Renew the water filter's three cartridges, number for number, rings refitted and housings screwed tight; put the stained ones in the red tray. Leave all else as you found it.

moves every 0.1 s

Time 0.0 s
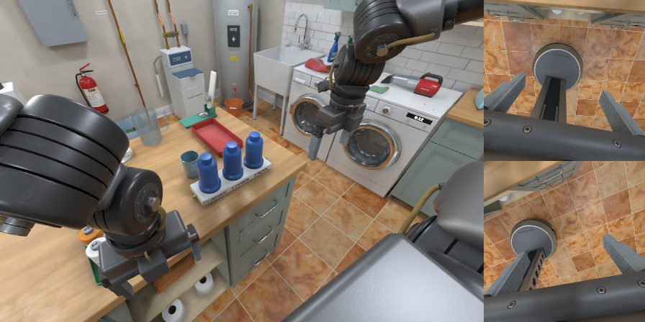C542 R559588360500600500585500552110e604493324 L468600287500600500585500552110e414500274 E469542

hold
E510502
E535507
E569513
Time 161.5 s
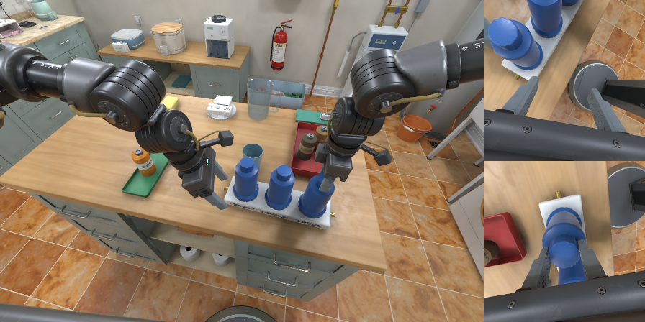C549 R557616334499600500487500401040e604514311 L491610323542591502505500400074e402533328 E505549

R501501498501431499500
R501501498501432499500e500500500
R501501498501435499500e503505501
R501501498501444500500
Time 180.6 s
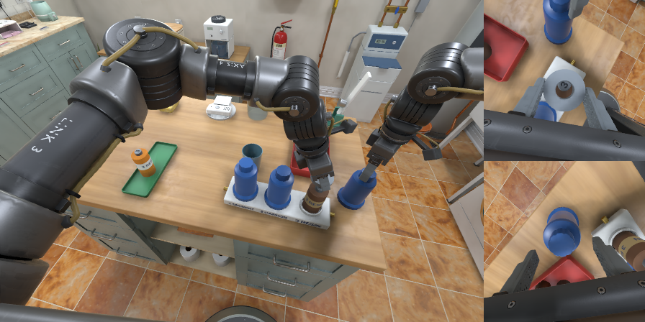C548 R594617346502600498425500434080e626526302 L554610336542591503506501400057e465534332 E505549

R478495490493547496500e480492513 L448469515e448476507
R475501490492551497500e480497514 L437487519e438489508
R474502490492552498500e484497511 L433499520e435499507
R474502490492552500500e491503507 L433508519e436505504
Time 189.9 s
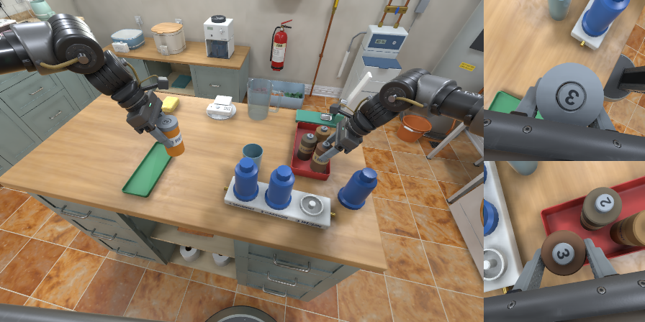C549 R572631378460591514533500594054e620551311 L454604364542591502505500400054e383532317 E505549

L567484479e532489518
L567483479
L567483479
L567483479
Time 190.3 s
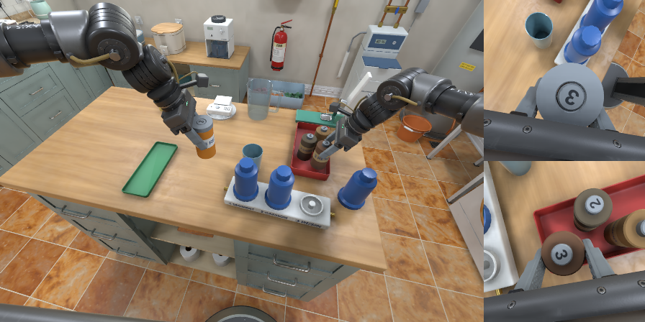C549 R572632380460591515533499594053e618551312 L480598357542591501505499400054e397528325 E505549

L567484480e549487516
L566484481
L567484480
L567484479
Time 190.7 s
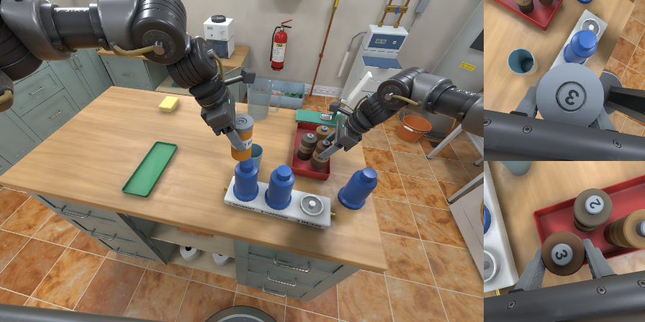C549 R572632380460591515533499594053e618551312 L505592349543591501505499400054e417523330 E505549

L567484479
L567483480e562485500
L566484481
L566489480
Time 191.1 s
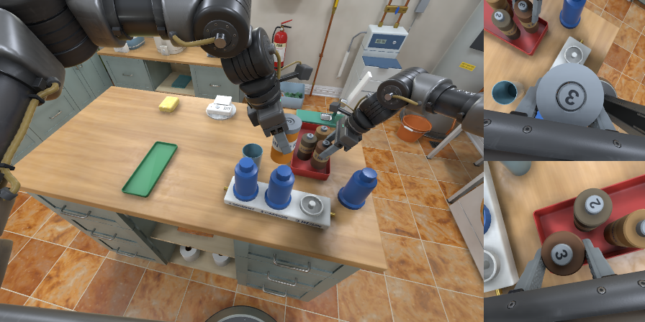C549 R572632380460591515533499594053e618551312 L531586342542591501505499400054e440518331 E505549

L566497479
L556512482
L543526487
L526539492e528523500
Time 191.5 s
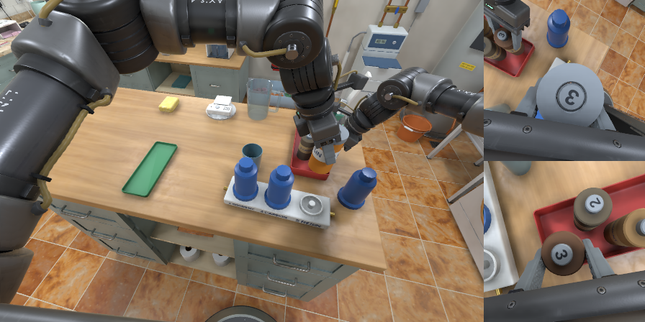C548 R572632380460591515533499594053e617551312 L553589336542591501504499400054e461521329 E505549

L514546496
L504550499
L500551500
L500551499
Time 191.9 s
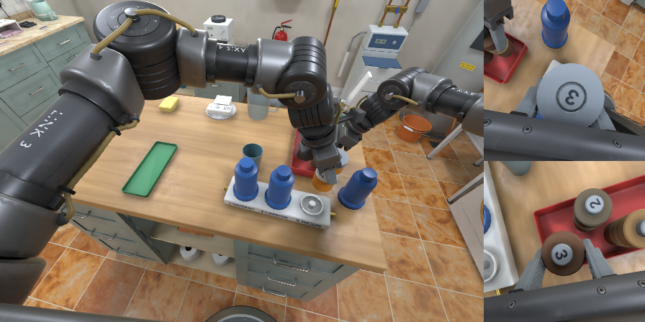C549 R572631380460591515533499594053e618551312 L557607334543590501504499400054e467532330 E505549

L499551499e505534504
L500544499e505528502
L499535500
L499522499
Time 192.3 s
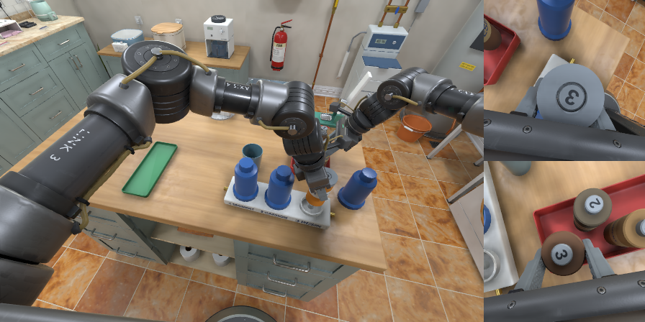C549 R572632380460591515533499594053e618551312 L557625334543590501504499400054e468544332 E505549

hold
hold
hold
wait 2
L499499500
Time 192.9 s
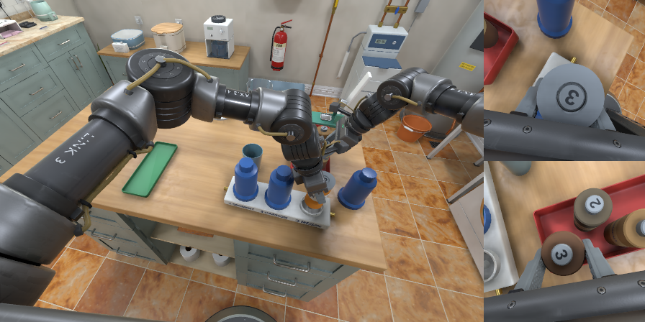C549 R572632380460591515533499594053e618551312 L557627334543590501504499400054e468546332 E505549

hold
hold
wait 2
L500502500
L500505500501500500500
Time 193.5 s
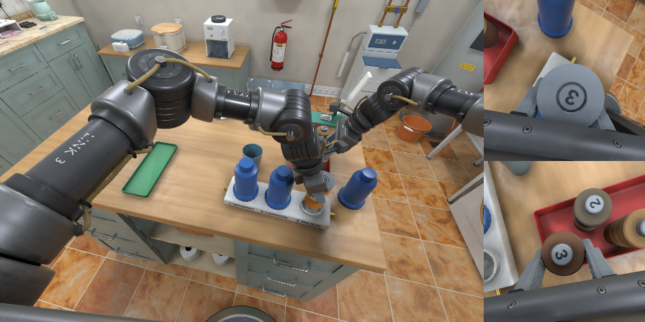C549 R572632380460591515533499594053e618551312 L557628334543590501504499400054e468546332 E505549

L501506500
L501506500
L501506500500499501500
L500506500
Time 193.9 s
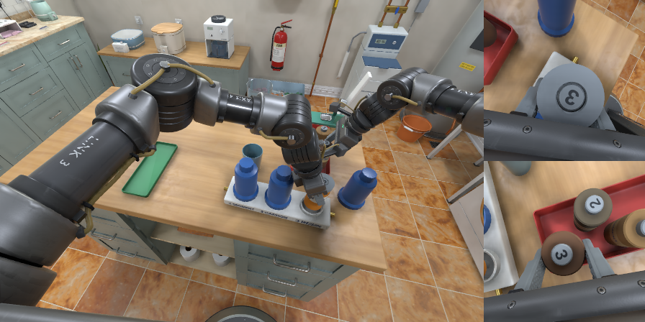C549 R572632380460591515533499594053e618551312 L558631334542591502505500400054e469548332 E505549

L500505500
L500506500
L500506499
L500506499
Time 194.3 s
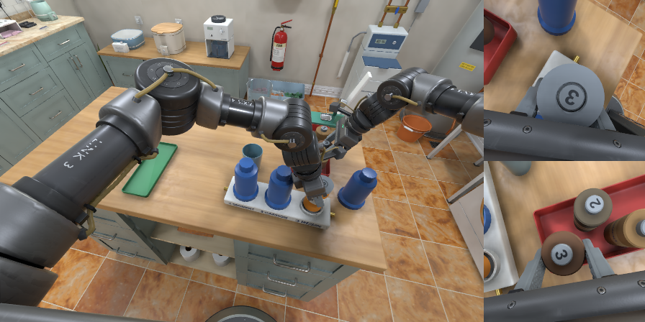C549 R572632380460591515533499594053e618551312 L558633334542591502505500400054e470549331 E505549

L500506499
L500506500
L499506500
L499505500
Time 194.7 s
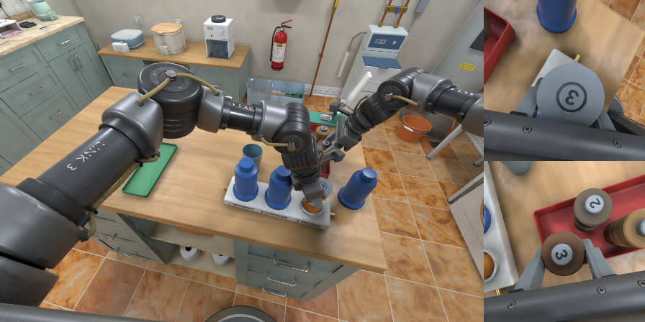C549 R572632380460591515533499594053e618551312 L557636334542591502505500400054e470551331 E505549

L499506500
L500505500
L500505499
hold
